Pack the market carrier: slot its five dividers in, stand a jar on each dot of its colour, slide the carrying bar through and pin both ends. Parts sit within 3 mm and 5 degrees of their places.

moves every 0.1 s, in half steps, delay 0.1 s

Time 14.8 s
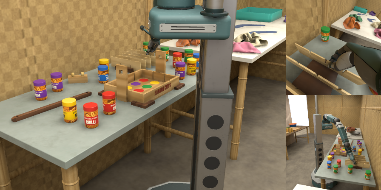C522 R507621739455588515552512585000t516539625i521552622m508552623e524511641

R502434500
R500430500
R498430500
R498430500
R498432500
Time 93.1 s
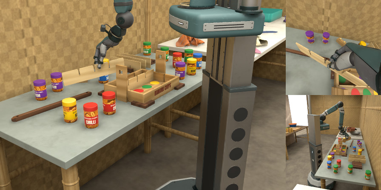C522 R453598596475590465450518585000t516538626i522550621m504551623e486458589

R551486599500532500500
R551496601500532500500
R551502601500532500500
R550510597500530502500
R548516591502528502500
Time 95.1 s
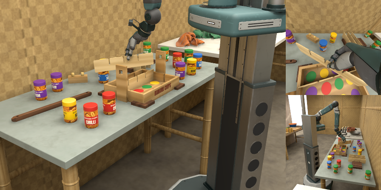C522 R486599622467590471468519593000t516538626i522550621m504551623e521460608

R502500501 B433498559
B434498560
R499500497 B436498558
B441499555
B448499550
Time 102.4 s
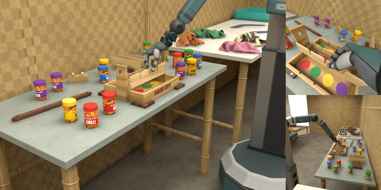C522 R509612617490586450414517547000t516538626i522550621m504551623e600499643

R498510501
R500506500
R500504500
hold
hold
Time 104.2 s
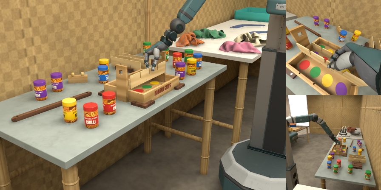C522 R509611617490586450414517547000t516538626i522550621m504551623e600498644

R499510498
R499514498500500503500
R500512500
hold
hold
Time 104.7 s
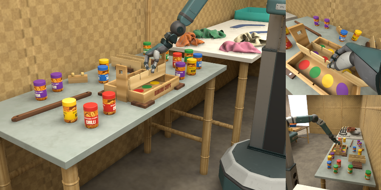C522 R509613617489586450413516547000t516538626i522550621m504551623e600500643

R500500500
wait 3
R500504500
R500510500
hold
hold
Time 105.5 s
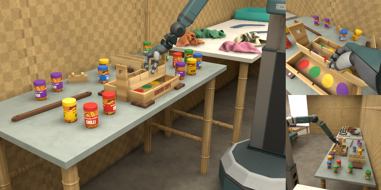C522 R509615617489586450413516547000t516538626i522550621m504551623e600502643

hold
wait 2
R502508499
R503516500
R501522502
R500524500
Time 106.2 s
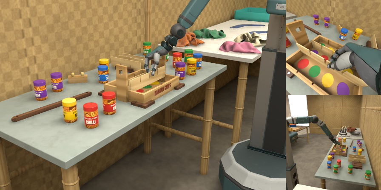C522 R509618617489586450413516547000t516538626i522550621m504551623e599504643

R500528500
R500528500
R500522500
R500514500
R500508500
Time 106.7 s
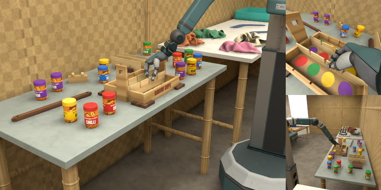C522 R509624617489586450413516547000t516538626i522550621m504551623e600510643

hold
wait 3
Rt501514496i499497499m500501500
Rt499500500i500499500m500499500
Rt500498500i500502500m500502500
R500498500t500496500i501503500m500503500
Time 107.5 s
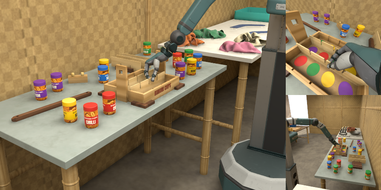C522 R509624617488586450413516547000t516536626i522551622m504552624e600511643

R500478500t500488499i501513502m500511501
R502452503t499488498i500519503m500514501
R510430517500502500500t499493499i499514503
R522420534498506501500i499504501
R533422548495510504500t500501500i499498501m500502501
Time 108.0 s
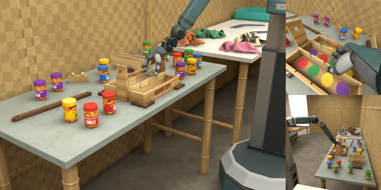C522 R510613620487586450414515548028t515525625i522570625m504566624e600496645

R538432556496512505500
R533448548498510504500
R522466534497508502500
R512484516
R504494505
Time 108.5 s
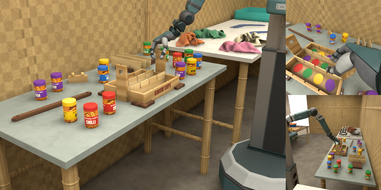C522 R518599631479583449418514556026t515526625i521567625m504567625e603480650

hold
hold
hold
B503500499
B508500497
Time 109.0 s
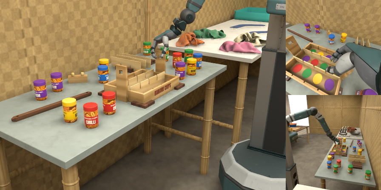C522 R518599632480584449418514556026t515526625i521567625m504567625e603480650

B515500494
R499502498 B521500491
B526500489
B532500487
B538499485
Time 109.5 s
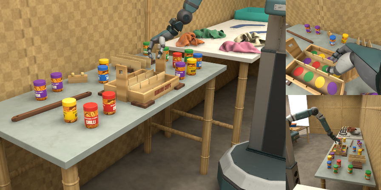C522 R511599628478584449420514558026t515526625i521567625m504567625e596480643

B543499482
B547499482
B552499481
B557499478
B561499476
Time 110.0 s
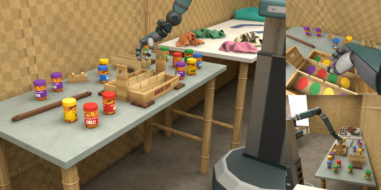C522 R497599620475583451423514562026t515526625i521567625m504567625e583480631

B564498475
R499500501 B567498473
R500500503500500500500 B569498474
B571498473
B573498472
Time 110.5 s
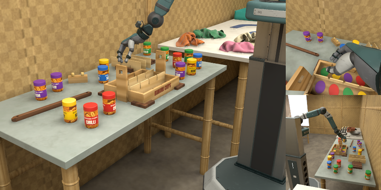C522 R474599611471584454430514570026t515526625i521567625m504567625e561480613

B574498472
B575498471
B575498470
B575498471
B574498472
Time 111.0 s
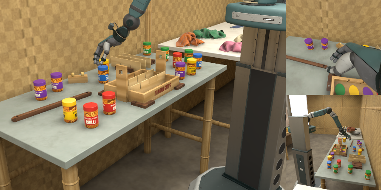C522 R443599601465584457438514578026t515526625i521567625m504567625e527480592

B573498472
B571498472
B568498473
B566498475
B563498477
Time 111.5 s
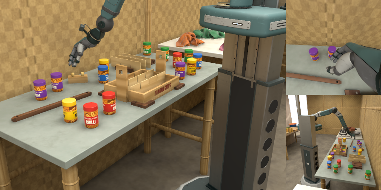C522 R416599596461584461447514584026t515526625i521567625m504567625e498480578

B559498478
B554499479
B550499482
R501498498 B546499483
B541499484
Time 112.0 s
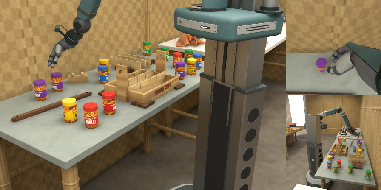C522 R394599594458584465454514588026t515526625i521567625m504567625e476480570

B536499486
B530499489
B524499492
B518499494
B512499495
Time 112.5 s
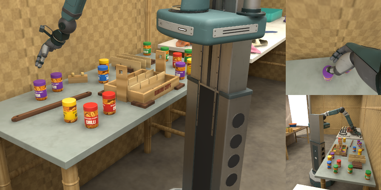C522 R381599593457584466458514590026t515526625i521567625m504567625e463480566

B506500497
R502500501 B502500495
B500500488
B500500476
R499500502 B500500464
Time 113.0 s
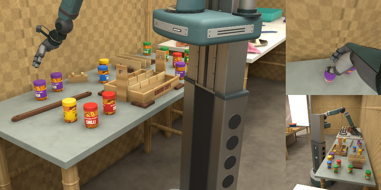C522 R381599596456584467460514590026t515526625i521567625m504567625e463480568

B500500455
R501500503 B500499447
B500499439
B500499432
R500500500 B500499426
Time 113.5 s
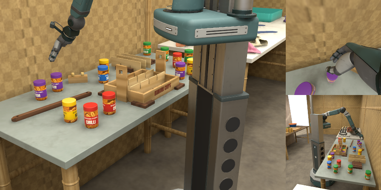C522 R394599627451584477478514596026t515526625i521567625m504567625e471480585

B500499423
B499499420
B499499419
R502500502 B499499419
B500499421
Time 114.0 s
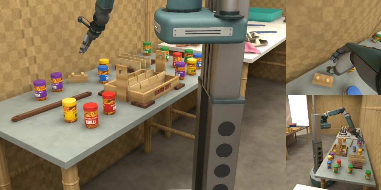C522 R427599668446584492506514599026t515526625i521567625m504567625e488480606

R500500500 B500499425
B499499430
B499499437
B499499444
R500500500 B499499453
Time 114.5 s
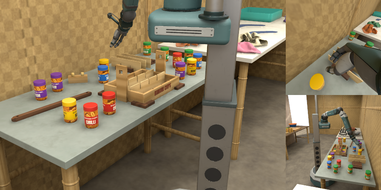C522 R464599695446584506532514594026t515526625i521567625m504567625e506480619

R497500499 B499499463
B500499472
B500499484
R497500499
hold
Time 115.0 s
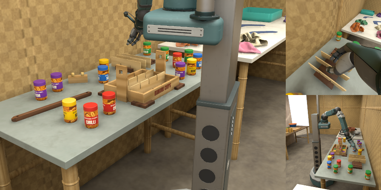C522 R481599704446584512542514590026t515526625i521567625m504567625e513480622

hold
hold
R507508519501504502500 B500500500
R513518538504508504500
R521530559507510505500
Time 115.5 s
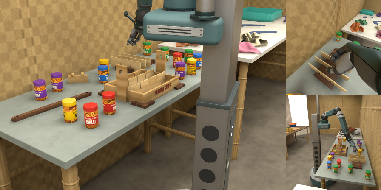C522 R481600706446583513543514589026t515526625i521567625m504567625e514483624

R525536572508512507500
R527546567507512505500
R522552552507508505500
R513550529504506503500
R507540510
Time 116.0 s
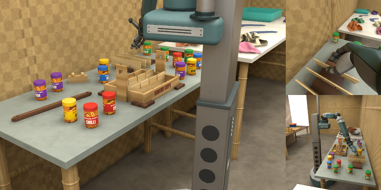C522 R486611722443579522550511586026t516526625i521567625m504567625e516503628

R505522502
R503508501
hold
hold
hold
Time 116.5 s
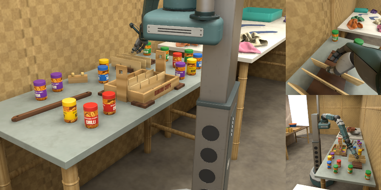C522 R487615722443579523550511586026t516526625i521567625m504567625e517506628

R500512500
R499526498
R499534498
R500532500
R502530499
